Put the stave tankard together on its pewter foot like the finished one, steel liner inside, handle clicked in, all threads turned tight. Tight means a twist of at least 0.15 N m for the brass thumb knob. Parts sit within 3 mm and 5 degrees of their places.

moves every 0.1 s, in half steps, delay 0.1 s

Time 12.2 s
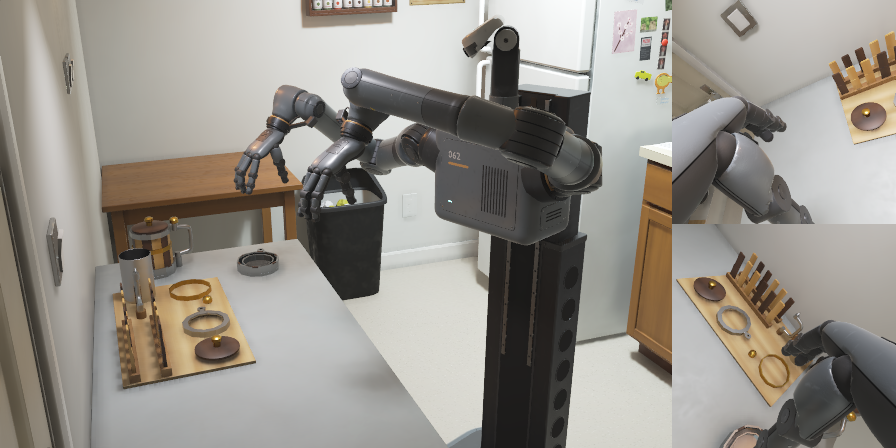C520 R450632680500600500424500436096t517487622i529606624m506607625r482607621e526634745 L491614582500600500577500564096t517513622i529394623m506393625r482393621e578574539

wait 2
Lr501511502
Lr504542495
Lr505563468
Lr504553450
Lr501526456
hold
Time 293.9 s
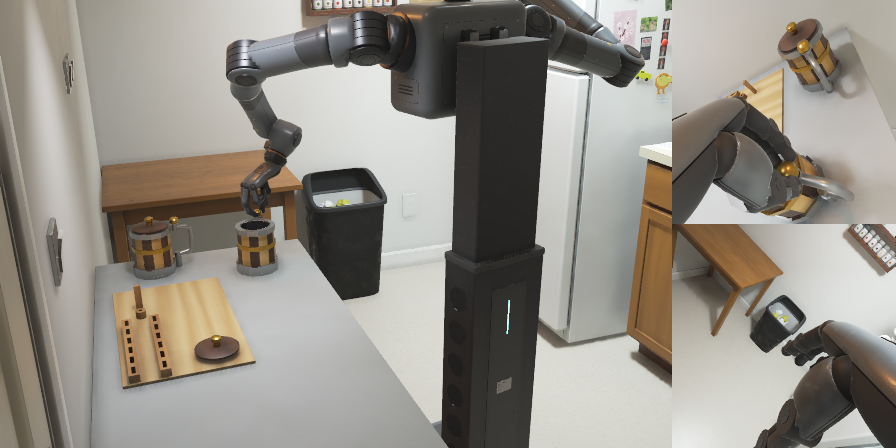C520 R631568800500600500451500587096t517487622i529606623m506607625r482607621e681570714 L439661719500600501587500549016t517470623i525439625m506437625r486457556e444553667

L502500500500592500500
L502500498500592500500
L502500498500592500500
L502500498500590500500t499487496
L500500498500576500500t500494498i500503499m500503499
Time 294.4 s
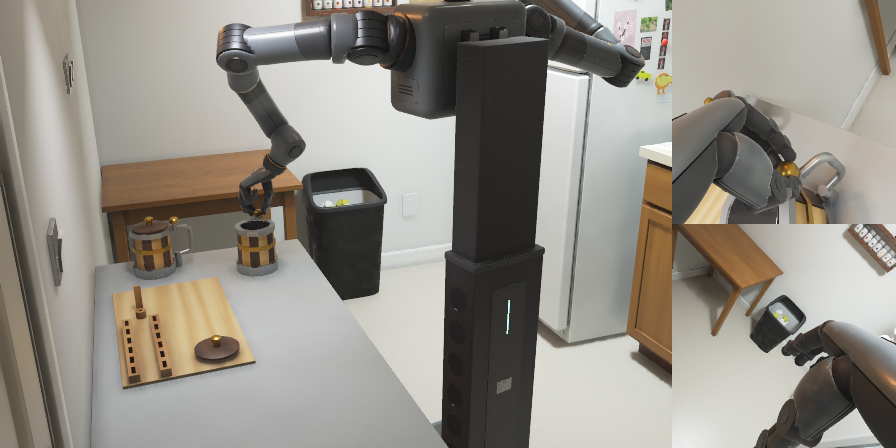C520 R631568800500600500451500587096t517487622i529606623m506607625r482607621e681570714 L439662718499600500590501456016t517470623i525438625m506437625r486457556e442544656

L500500498500556500500t500501500i500499500m500501500
L500500498500534500500m500499500
Lt500502500i500499500m500498500
Lt500502500i500498500m500498500
Lt500503500i500497500m500497500
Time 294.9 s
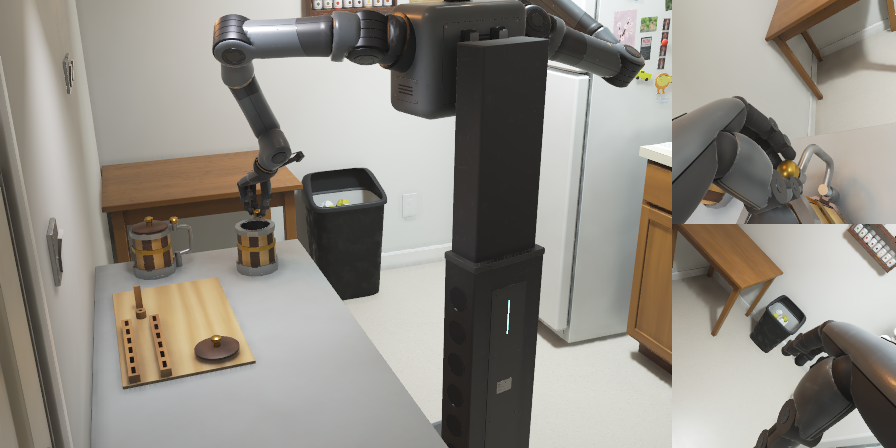C520 R631568800500600500451500587096t517487622i529606623m506607625r482607621e681570714 L439662718499600500573501432020t517472623i525436625m506435625r486457556e442541652

Lt500504500i501493499m500494499r500501504
Li501495500m500496499r500501505
Lr500501505
L500498500500496500500r500501506
L498498500500478500500r500501505e500502516
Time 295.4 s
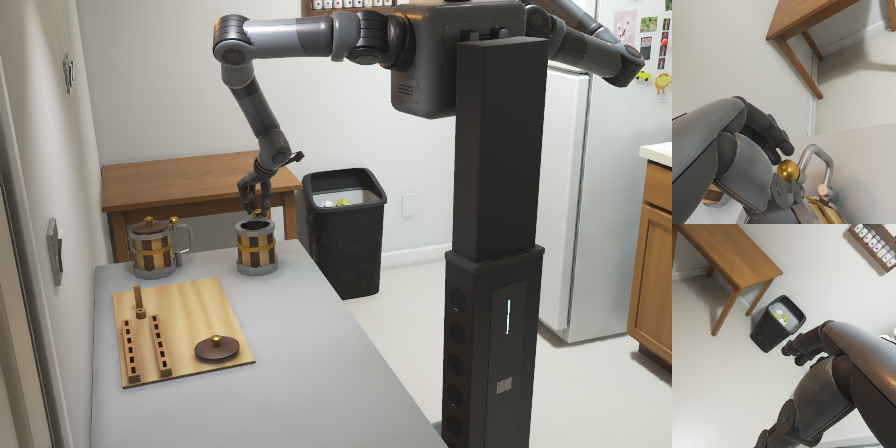C520 R631568800500600500451500587096t517487622i529606623m506607625r482607621e681570714 L439662718499600500574501433029t517476623i526430625m506430624r487459562e442542652

L498500502500456500500r500501504
L498500504500432500500
L498500500500412500500
L498500500500402500500
L498502500500398500500
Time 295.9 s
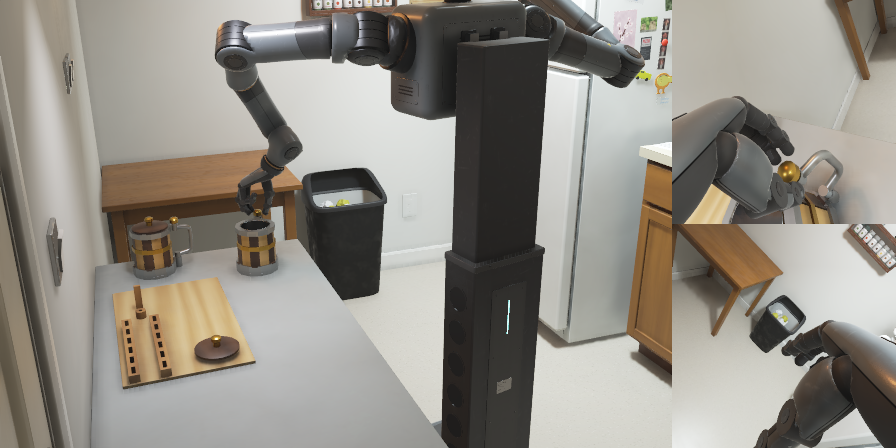C520 R631568800500600500451500587096t517487622i529606623m506607625r482607621e681570715 L439661718500600501599501485030t517476623i526430625m506430624r487460566e442548661

L498500500500398500500
L500500500498398500500
L498500500498398500500
L498500500500398500500
L498500498502398500500
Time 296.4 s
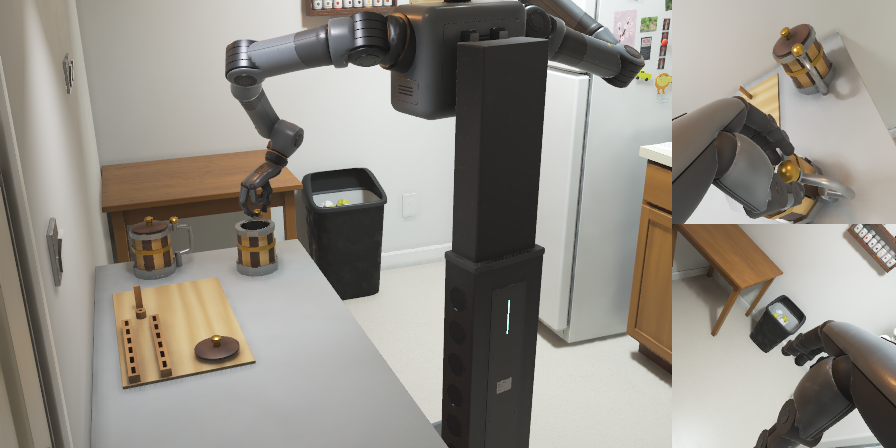C520 R631568800500600500451500587096t517487622i529606623m506607625r482607621e681571715 L439661718499600500567500574030t517476623i526430625m506430624r487460566e446559671

L498500498500400498500
L500502496500400498500
L500502496502400500500
L500500498502400500500
L500498498500398500500
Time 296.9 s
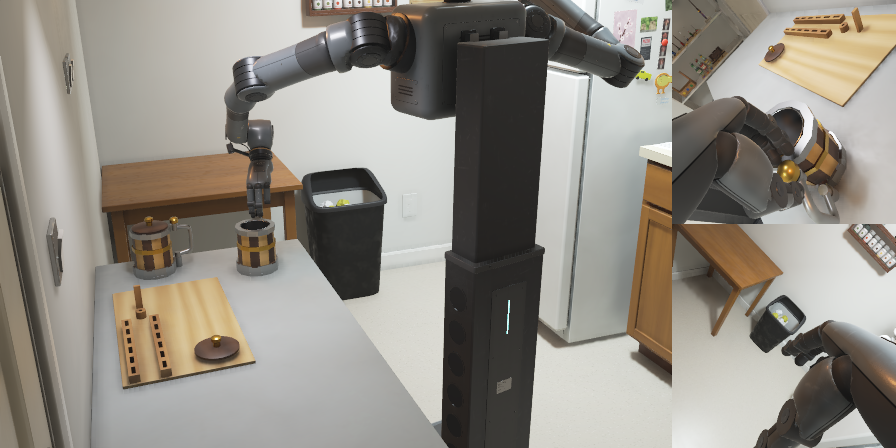C520 R631568800500600500451500587096t517487622i529606623m506607625r482607621e681571715 L439661718500600501476499597030t517476623i526430625m506430624r487460566e449568672

L500500498500398500500
L500502498502400500500
L500500496502400500500
L500500496502400500500
L502500498502400500500
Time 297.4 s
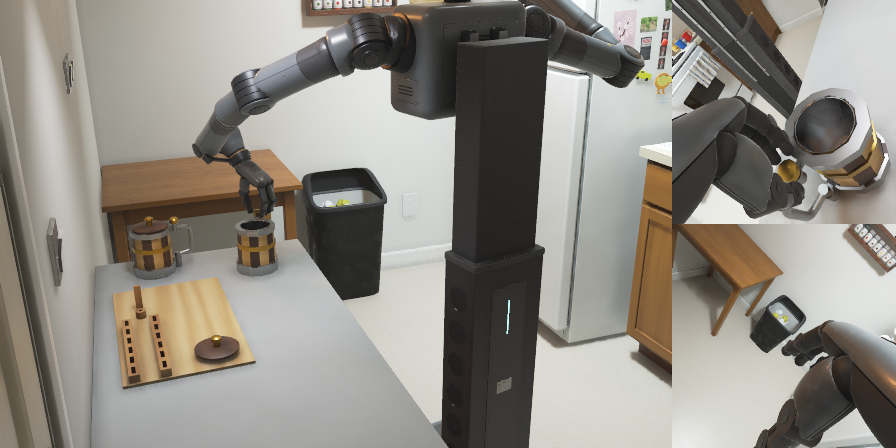C520 R631568800500600500451500587096t517487622i529606623m506607625r482607621e681571715 L439661717500600500406499535030t517476623i526430625m506430624r487460566e448573660

L502500498502400500500t500497500i500504500m500503500e493492416
L502500500502400500500t500495500i499506500m500504500
L504500500502408500500m500504500
L504498500502428500500t500496500i499506500m500505500
L502498500502450500500t500497500i499506500m500504500
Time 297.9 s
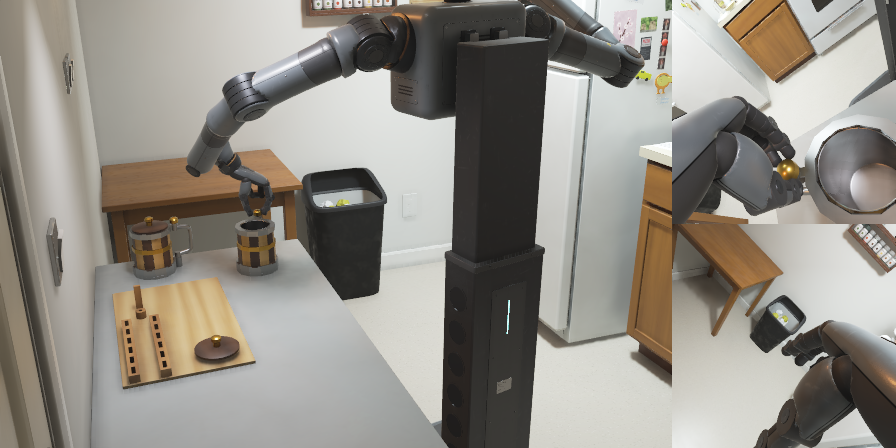C520 R631568800500600500451500587096t517487622i529606623m506607625r482607621e681570715 L439661717500600500418500443020t517471623i525436625m506434624r487460566e448570639

L502500500502476502500t500496500i500504500m500505500
L500500500500494502500t500498499i500502499m500501499
L500500502500500500500t501493498i500504498m500503498r500500499
Lt501489497i500506498m500505498r500500497
L500500500500504500500t501487497i499507498m500506498
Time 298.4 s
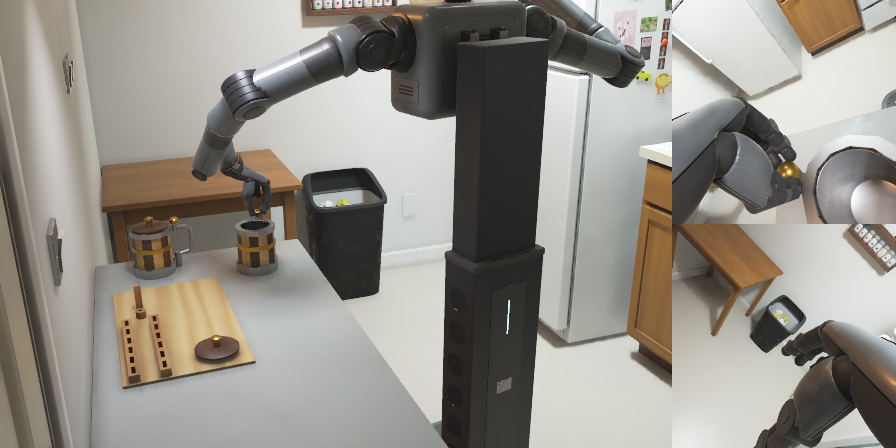C520 R631568800500600500451500587096t517487622i529606623m506607625r482607621e681570715 L439661717500600501425500434017t517471623i525438625m506436624r487460566e448569636

L500500500500520500500r500500497
L498500500500540500500m500506498r500500497
L498500500500564500500i499507498
L498502502500582502500r500500497
L498502502500592502500
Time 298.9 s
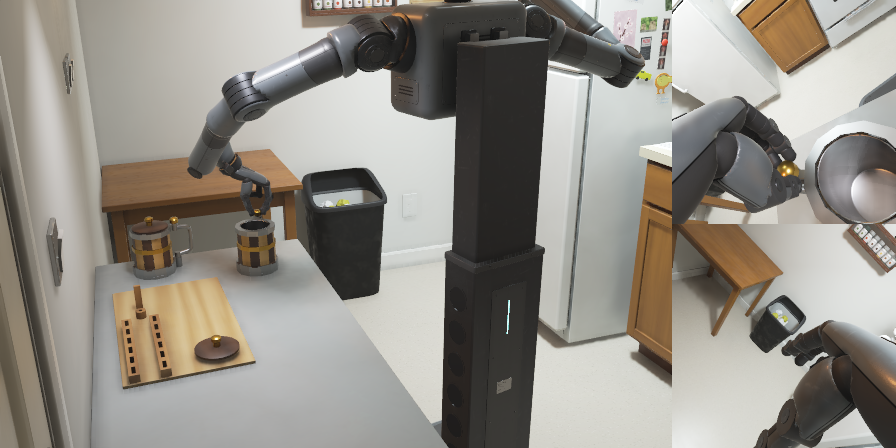C520 R631568800500600500451500587096t517487622i529606623m506607625r482607621e681570715 L439661717500600501406500466016t517470623i525438625m506436624r487460561e447572647

L498500502498594500500r500499497
L498500502498594500500
L498500502498596500500
L500500502498596502500r500499498
L500500502500596502500
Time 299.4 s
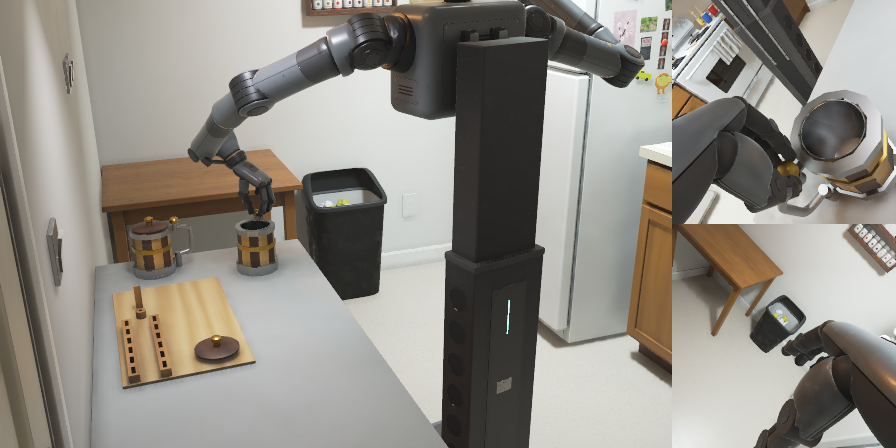C520 R631568800500600500451500587096t517487622i529606623m506607625r482607621e681570714 L438661717500600501414499552016t517470623i525438625m506437624r487459558e449571666

L500500502500596500500
L500500502498594500500
L500500502498594502500
L502500502500596502500
L502500502500596500500
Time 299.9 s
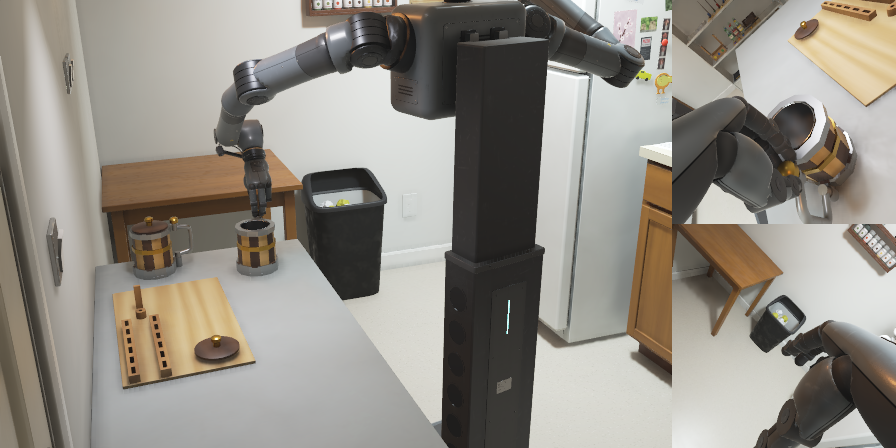C520 R631568800500600500451500587096t517487622i529606623m506607625r482607621e681570714 L438661718500600501496499600016t517470623i525438625m506437624r487458556e448565673

L502500502500596500500
L502500502500594502500
L502500502500594502500
L502500500498594500500
L502500500498594500500
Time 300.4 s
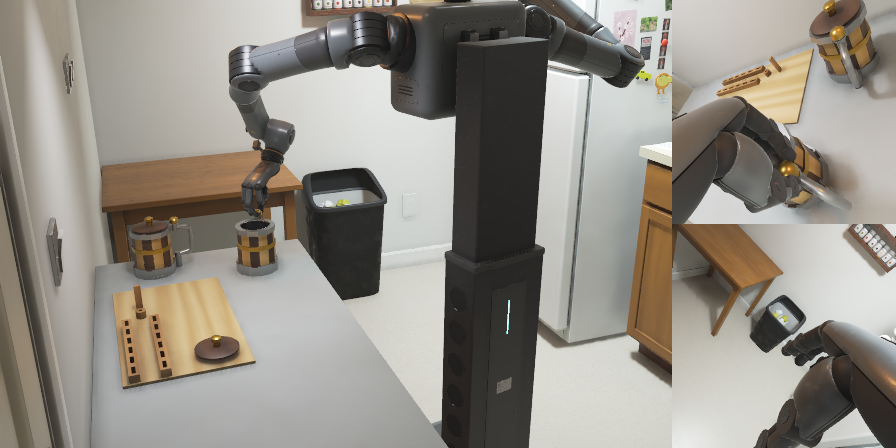C520 R631568800500600500451500587096t517487622i529606623m506607625r482607621e681570715 L439661719500600501570499571016t517470623i525438625m506437624r487458556e445557670

L502502500500594500500
L502500500500592500500
L500500498500592500500
L500500498502592500500
L500500498502590500500e495464458
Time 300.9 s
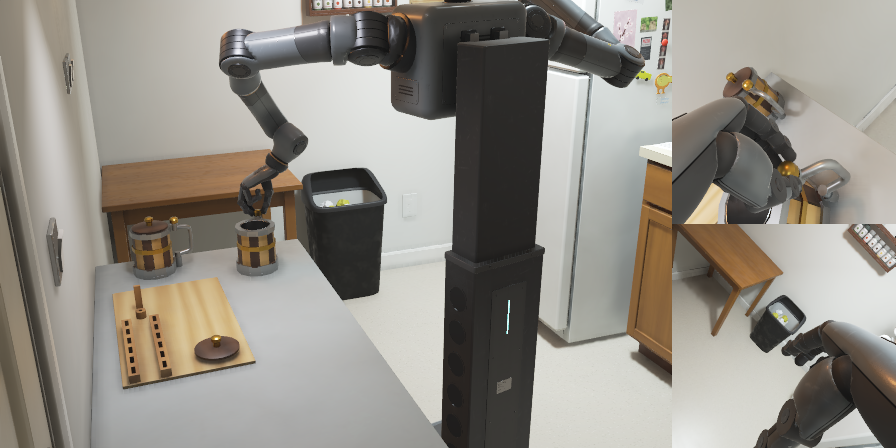C520 R631568800500600500451500587096t517487622i529606623m506607625r482607621e681570715 L439662719500600500598500481016t517470624i525439625m506437624r487458556e442547659

L500500498500584502500t500491498i500505499m500504499r500499500
L500500498500568500500t500497500i500501500m500501500r500499500
L498500498500546500500t500501500i500499500m500499500r500501500
L498500500500522500500t500502500i500499500m500499500r500501500
Lt500502500i500498500m500498500
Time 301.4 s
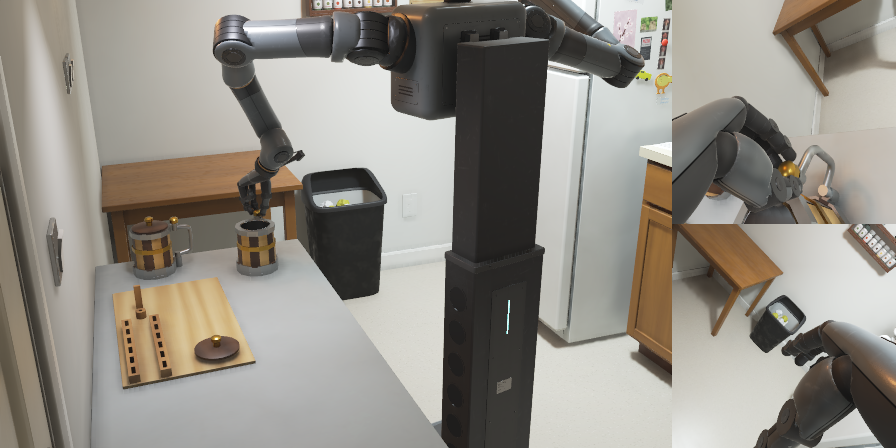C520 R631568800500600500451500587096t517487622i529606623m506607625r482607621e681571715 L439661718499600500574501433018t517471624i525437625m506436625r487458556e442541652

Lt500502500i500498500m500498500
Lt500505500i501493500m500494500r500500502
Lm500496500r500501505
L500500498r500501508
Lt500501500r500502506
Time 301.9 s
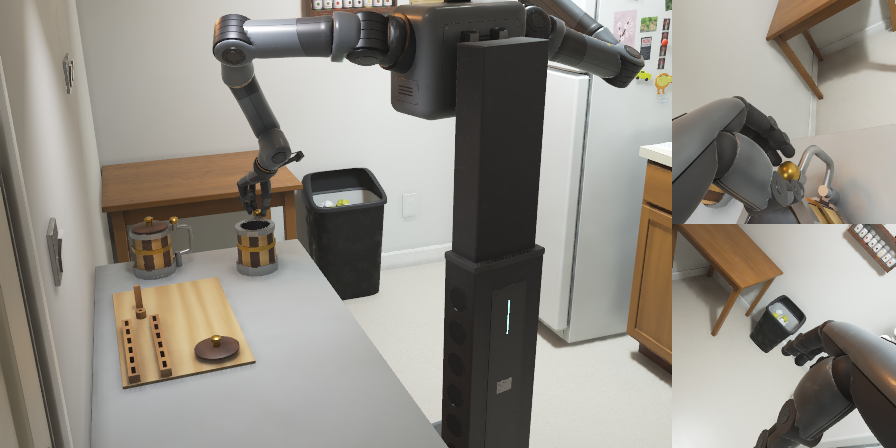C520 R631568800500600500451500587096t517487622i529606623m506607625r482607621e681571715 L439661718499600500574501432030t517476624i526430625m506430625r487459560e442541652

L500500500500488500500r500500505
L500500500502468500500r500500503
L498500500502444500500
L498498502500420500500
L498498502498404500500e504530552
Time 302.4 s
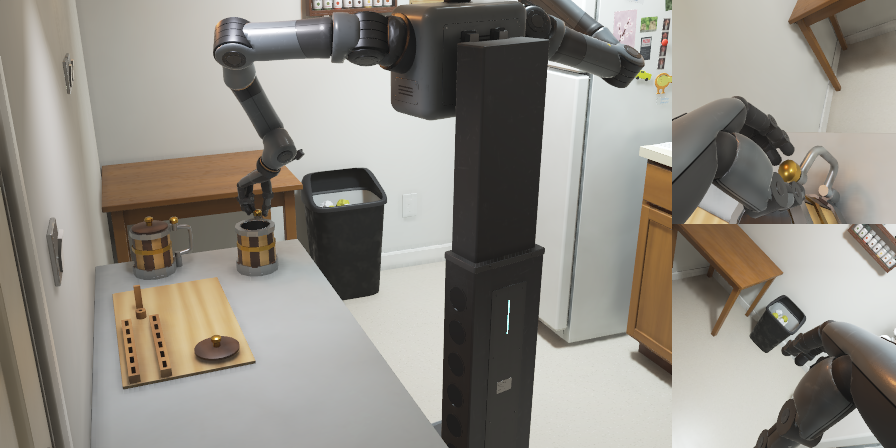C520 R631568800500600500451500587096t517487622i529606623m506607625r482607621e681571715 L439661718499600501595501467031t517477624i526430625m506430625r487460566e442546656

L500500502500400498500
L500500502500398500500
L498500500498398500500
L498500500500398500500
L498500498500398498500
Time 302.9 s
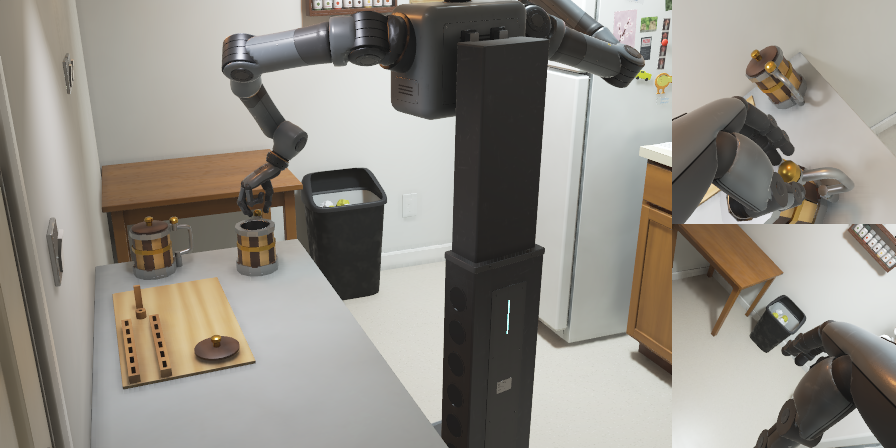C520 R631568800500600500451500587096t517487622i529606623m506607625r482607621e681570714 L439661718499600501580500560031t517477624i526430625m506430625r487460566e445556669

L498500500500398498500
L498500500500400500500
L498500498500400500500
L498500498500400498500
L500500496500400498500
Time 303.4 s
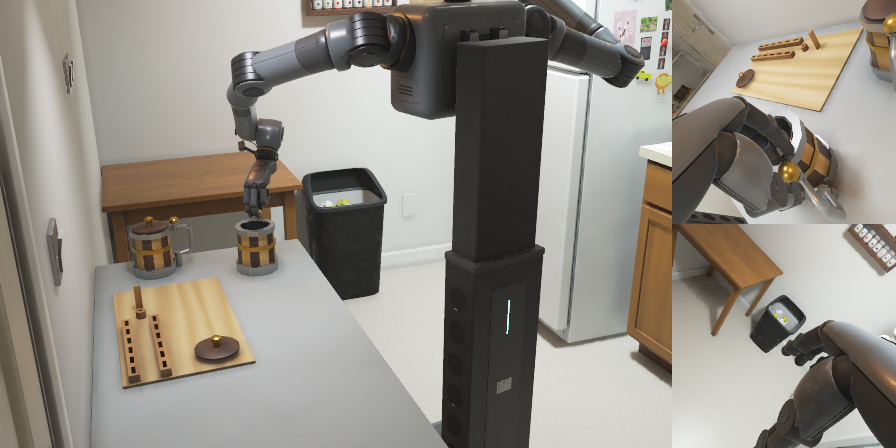C520 R631568800500600500451500587096t517487622i529606623m506607625r482607621e681570714 L439661718500600501505499600031t517477624i526430625m506430625r487460566e448566673

L500500496500400500500
L500500496500398500500
L502500498502398500500
L500500498502400500500
L500500498500400500500
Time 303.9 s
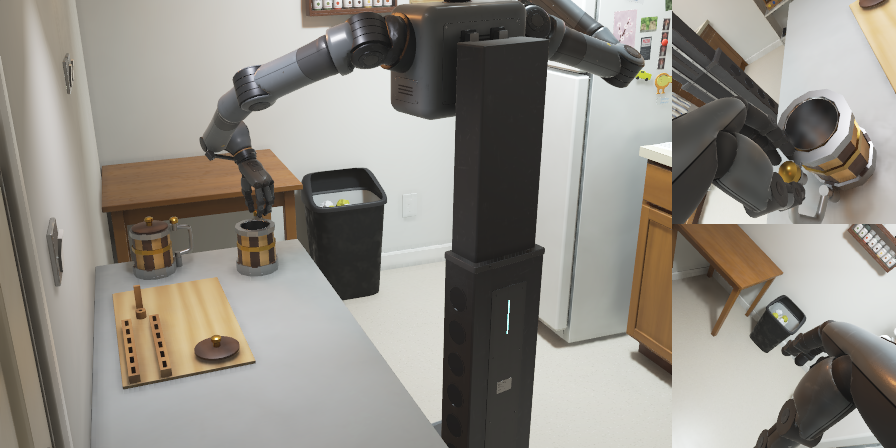C520 R631568800500600500451500587096t517487622i529606623m506607625r482607621e681570714 L439661718500600501420499560031t517477624i526430625m506430625r487460566e449572665

L502502498500400500500
L502500498502398500500t500498500i500503500m500501500
L502500498502400500500t500494500i499507500m500506500
L502500498502402500500e496482412
L502500500502418502500t500494500i499508500m500506500
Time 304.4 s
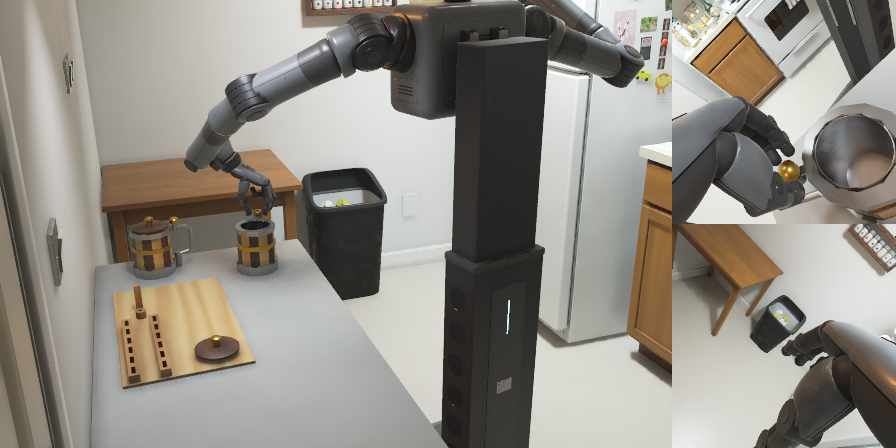C520 R631568800500600500451500587096t517487622i529606623m506607625r482607621e681570715 L439661717500600500405500468024t517474624i525434625m506433625r487460566e447571644

L502500500502438502500t500495499i499508499
L502502500502464500500t500495499i500502499m500501499
L500502500502486500500i500504498m500503498
Lt501491497i500506498m500506497r500500498
Lt502487496i499509498m500508497r500500497
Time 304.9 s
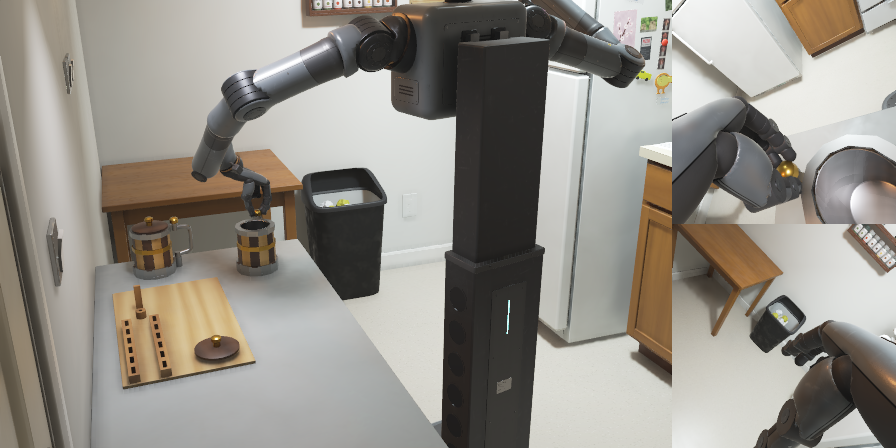C520 R631568800500600500451500587096t517487622i529606623m506607625r482607621e681570715 L439662717500600501426501433017t516470624i525438625m506435625r487460566e448569636

L500500502500502502500
L500500502500512502500r500500497
L500500502500530502500r500500497
L498500502500552502500
L498500500498574500500t501488497i499507497m500505498r500500497
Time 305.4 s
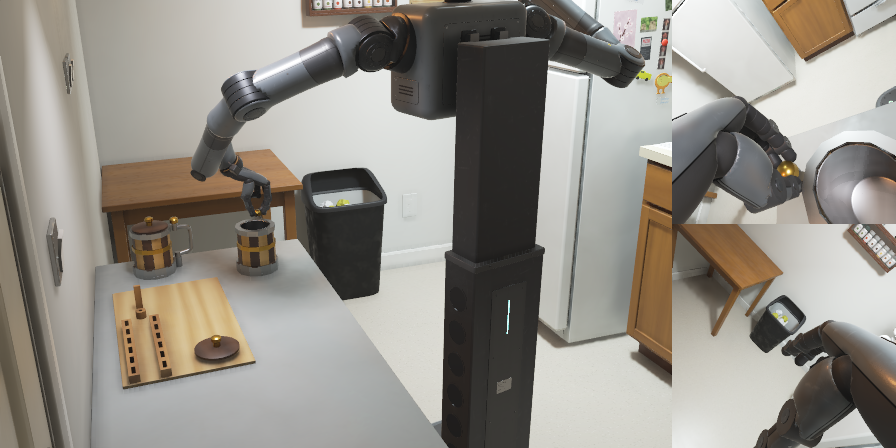C520 R631568800500600500451500587096t517487622i529606623m506607625r482607621e681571715 L439662717499600501413500451016t518470623i525439625m506437624r487460561e447570641

L498500500498588500500t501487496i499508497m500506498
L498500502500594502500r500499497
L498500502500596502500
L498500502498596500500t500487497r500499498
L498500502498596500500
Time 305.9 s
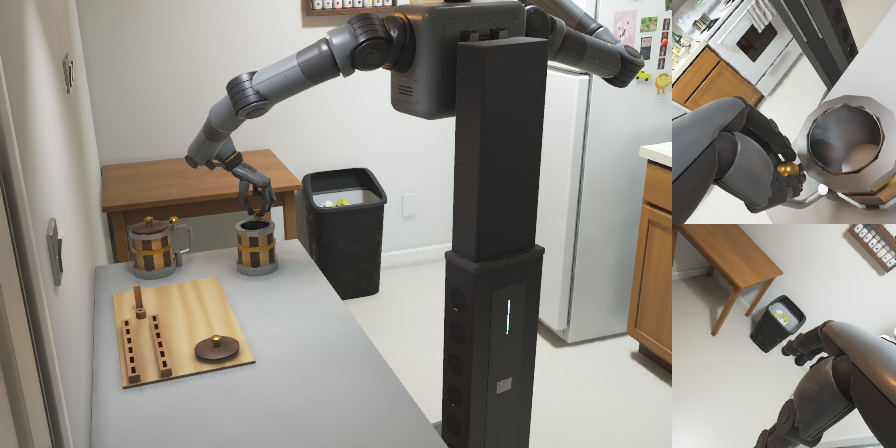C520 R631568800500600500451500587096t517487622i529606623m506607625r482607621e681571715 L439662717500600502406500535015t518470623i525439625m506437624r487459558e448572662

L500500502498596502500
L500500502498596502500t500487496r500499499
L500500502498596500500
L500500502500596500500
L500500502500596502500
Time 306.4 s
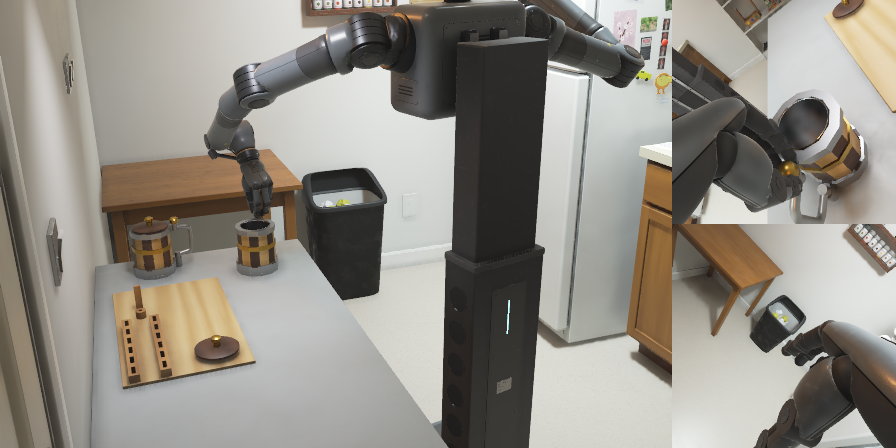C520 R631568800500600500451500587096t517487622i529606623m506607625r482607621e681570715 L438662718500600501469499595015t517470623i525439625m506437624r486458556e449568672

L502500502500596502500
L502500502498596500500
L502500502498596500500
L502500502500594502500
L502500502500594502500
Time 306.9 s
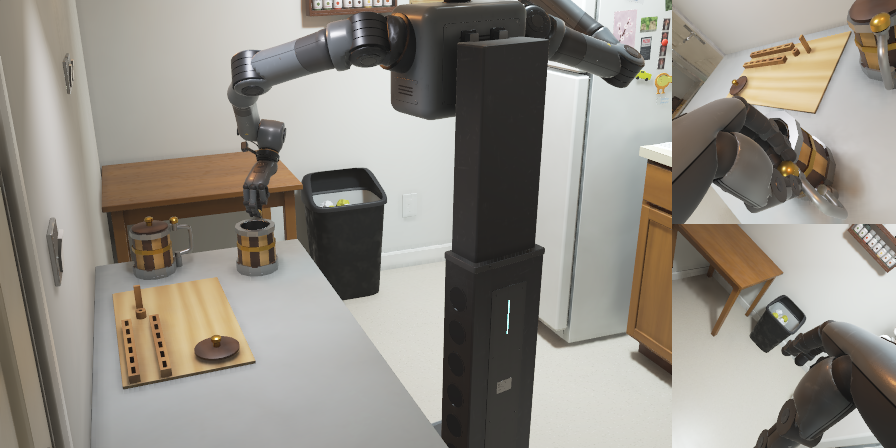C520 R631568800500600500451500587096t517487622i529606623m506607625r482607621e681570715 L439662718500600501556500583015t517470623i525439625m506437625r486458556e446560672

L502500500500594500500
L502500500500594500500
L502500500500592500500
L502500500500592500500
L502500500500594500500
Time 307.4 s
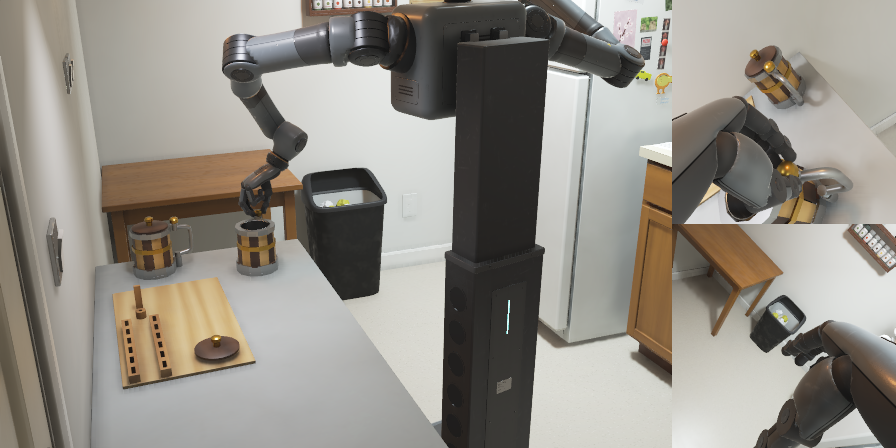C520 R631568800500600500451500587096t517487622i529606623m506607625r482607621e681570715 L439662719500600501600500508015t517470623i525439625m506437625r486458556e443550663

L502500498500592500500
L500500498500590500500t501488497i499507498m500505498
L500500498500576500500t500494498i500503499m500503499
L500500498500556500500t500501500i500499500m500499500e500480478
L500500498500532500500
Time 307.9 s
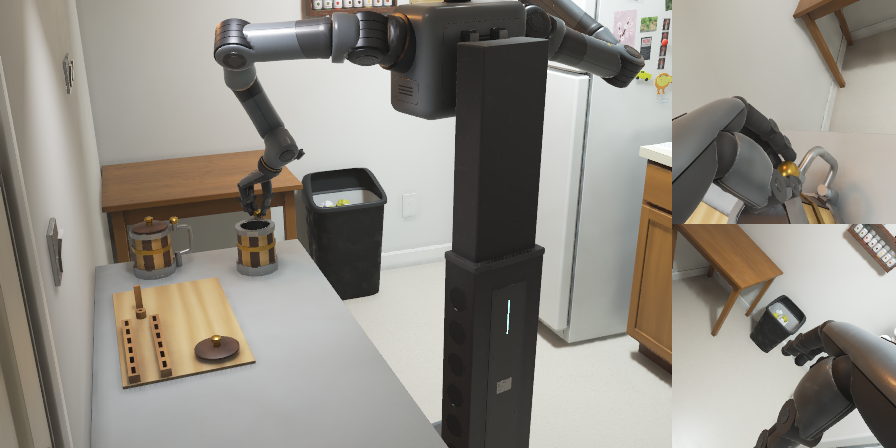C520 R631568800500600500451500587096t517487622i529606623m506607625r482607621e681571715 L439662718499600500580501440016t517470623i525438625m506437625r486458556e442542653

L500500500500512500500t500502500i500499500m500498500
Lt500502500i500498500m500498500
Lt500503500i500497500m500497500
Lt500505500i501493500m500495500r500501504
Lt500504500m500496500r500501505
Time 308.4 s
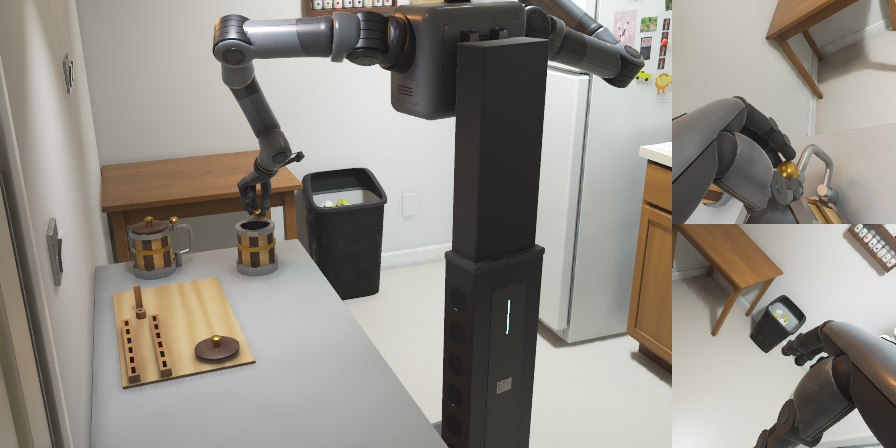C520 R631568800500600500451500587096t517487622i529606623m506607625r482607621e681571715 L439662718499600500574501433025t517474624i525434625m506432625r487458557e442542652

Lr500500506
L498498500502494500500i500499500r500501506
L498498498502476500500r500501505
L498498498500454500500
L500498502500430500500
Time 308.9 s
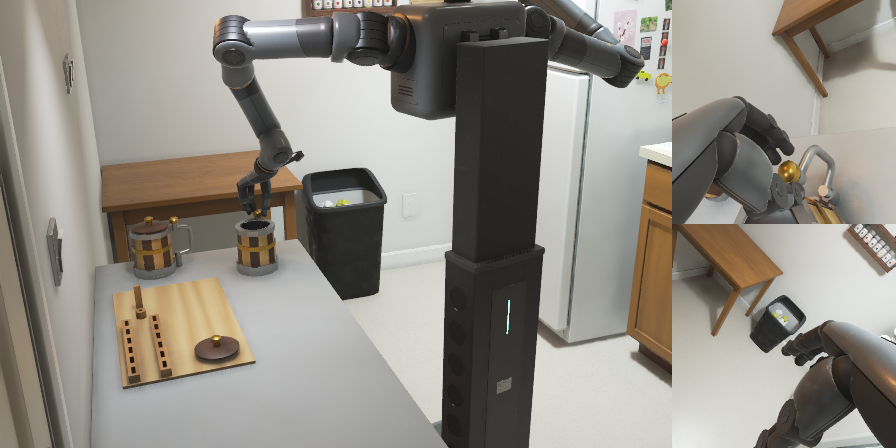C520 R631568800500600500451500587096t517487622i529606623m506607625r482607621e681571715 L439662718499600501582501443031t517477623i526430625m506430625r487459565e442543654

L500500502500410500500r500500501e504530550
L498500502500400500500
L498498502498398500500
L498500500498398498500
L498500500500398500500
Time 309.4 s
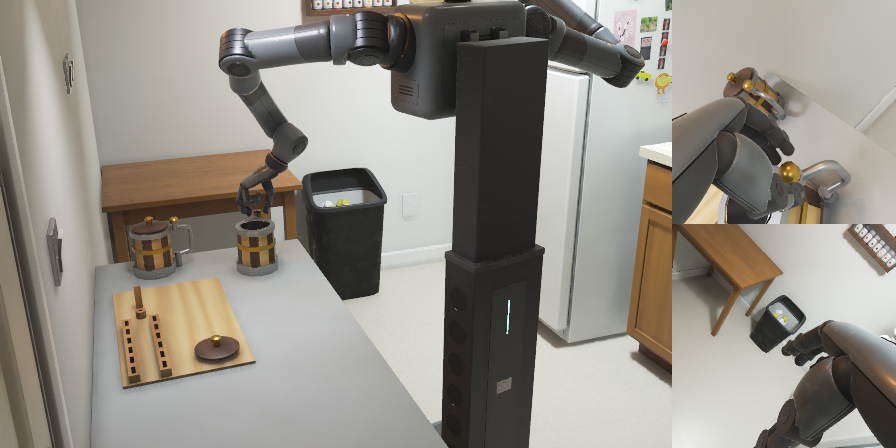C520 R631568800500600500451500587096t517487622i529606623m506607625r482607621e681570715 L439661718500600501596500527031t517477623i526430625m506430625r487460567e444553666

L498500498500398500500
L498502498500398498500
L498500500500398498500
L500500500500400500500
L500500498500400500500
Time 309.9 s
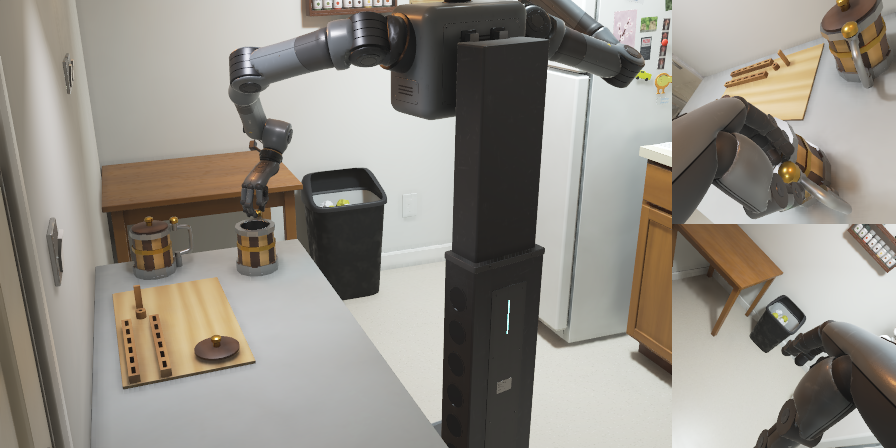C520 R631568800500600500451500587096t517487622i529606623m506607625r482607621e681570715 L439661718500600501531499595031t517477623i526430625m506430625r487460567e447563673

L500500496500400500500
L498500496502400500500
L498500496502400500500
L500500498502398500500
L500502498502398500500
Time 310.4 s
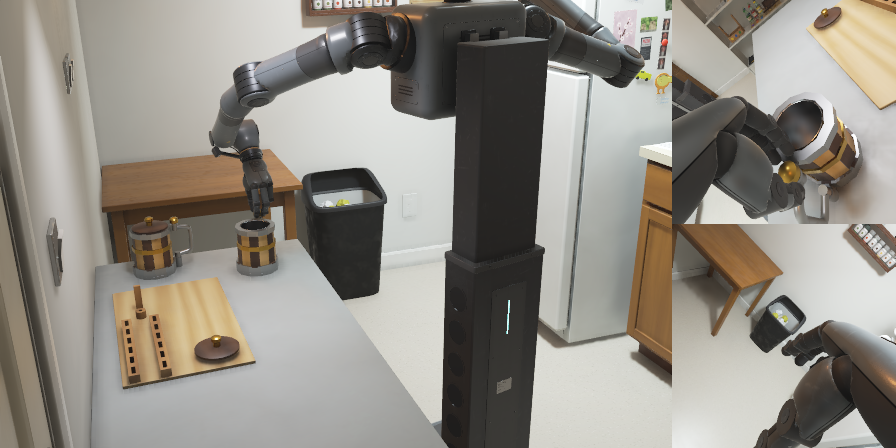C520 R631568800500600500451500587096t517487622i529606623m506607625r482607621e681570715 L439661718500600501439499579031t517477623i526430625m506430625r487460567e449571669

L500500498500400498500
L502500498500400498500
L502500498502400500500
L502500498502400502500t500496500i500505500m500504500
L502500498502400500500t500495500i499506500m500505500
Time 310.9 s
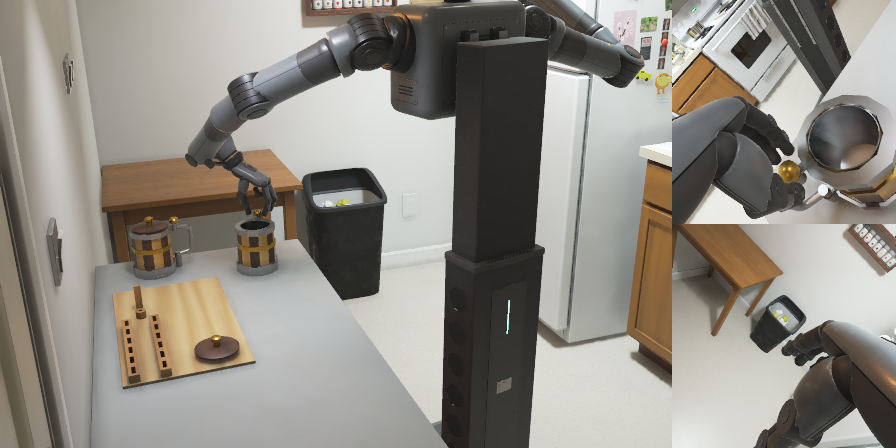C520 R631568800500600500451500587096t517487622i529606623m506607625r482607621e681570715 L439661717500600500400500494031t517477624i526430625m506430625r487460567e448573650

L502500498502410500500i499506500m500505500
L502500500502430500500t500496500i499507500m500506500
L502500502502452502500t500496500i500502500m500501500
L502502502502478502500i500501499
Lt499500500i500504499m500503499
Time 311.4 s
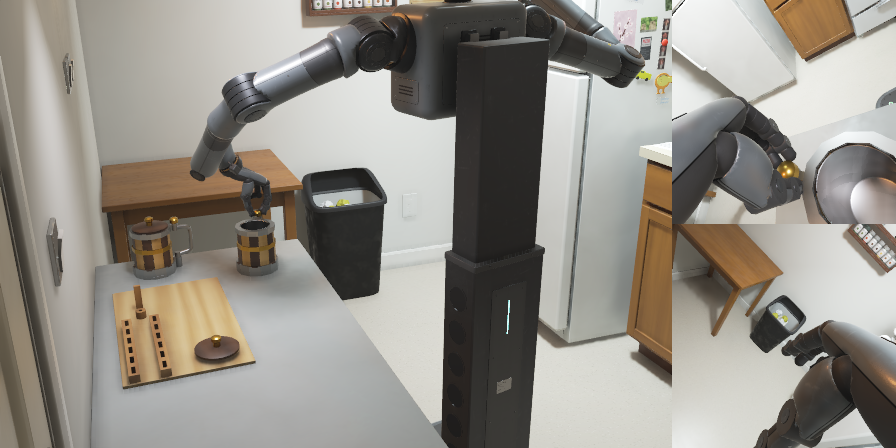C520 R631568800500600500451500587096t517487622i529606623m506607625r482607621e681570715 L439662717500600501426500433019t517471624i525437625m506434625r487460567e448570635

Lt500496498i499507498m500506498r500500499
L498500500500500500500t501490497i499509498m500507497r500500497
L498500500t501486496m500507497
Lt501487497i499508498r500500497
L498500500500506502500m500506498r500500497
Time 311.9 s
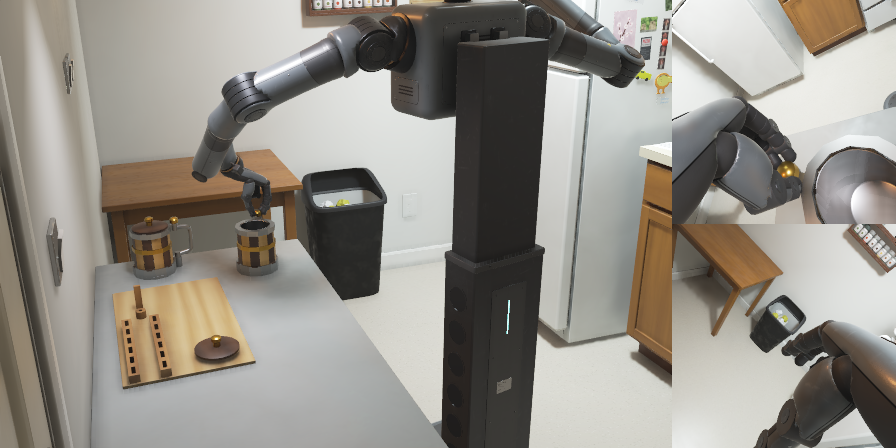C520 R631568800500600500451500587096t517487622i529606623m506607625r482607621e681570715 L439662717500600501426501433016t517470623i525439625m506437624r487459564e448570635

L498500500500522502500
L498500500500544500500r500500497
L496500500500568500500r500500497
L496502500498584502500
L498500502498592502500r500499497
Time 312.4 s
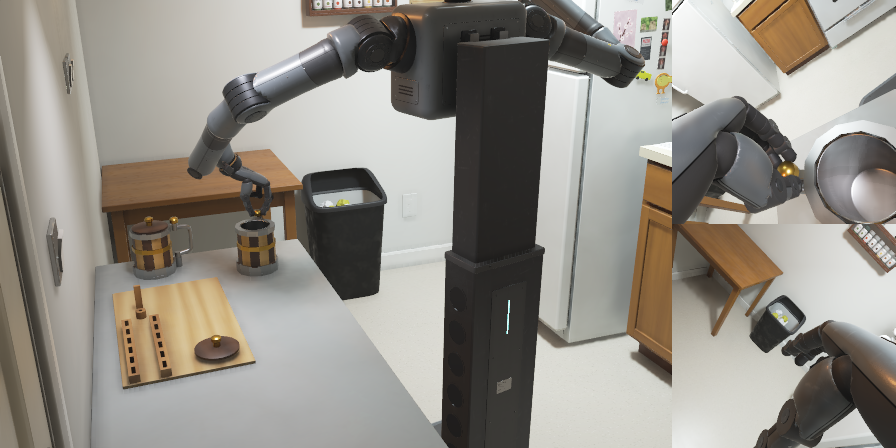C520 R631568800500600500451500587096t517487622i529606623m506607625r482607621e681570715 L439662717500600502406500466016t517470623i525438625m506436625r487459559e448573647

L498500502498596502500
L498502502498596500500
L498500502498596500500r500499499
L498500502500598500500
L498500502500598502500
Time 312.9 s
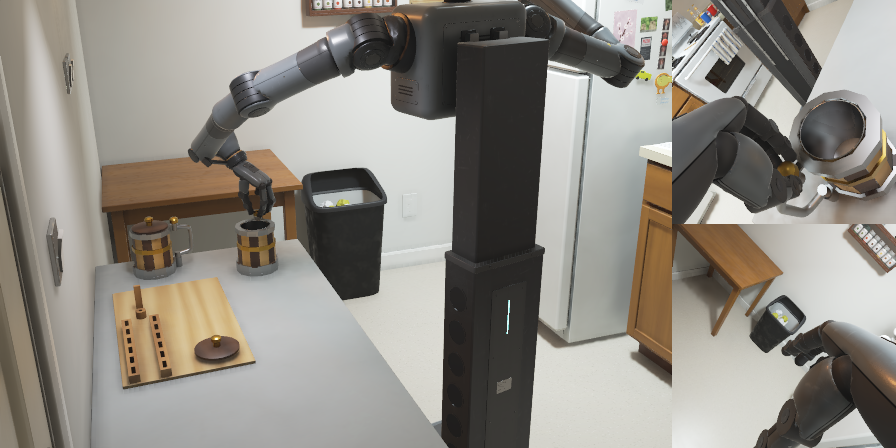C520 R631568800500600500451500587096t517487622i529606623m506607625r482607621e681570715 L438662717500600502419499559016t518470623i525439625m506437625r487458557e449572666

L500500502498596502500
L500500504498596502500
L500500504498598500500
L500500502498598500500
L502500502498596502500
